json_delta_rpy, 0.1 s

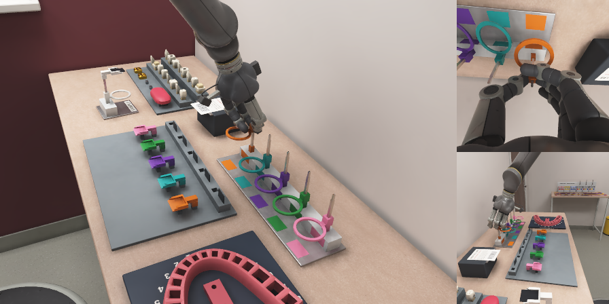R 702 344 983, 34 22 -91, -56 83 -1, 10, tips 0 -19 176, 30 -12 158, 0 14 176, -30 24 178. Base. Camera 722 -516 1463, -8 83 -56, 99 12 4

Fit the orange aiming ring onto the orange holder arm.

{"arm": {"position": {"x": 0.0, "y": -0.3, "z": -4.9}, "grip": 0.00}}
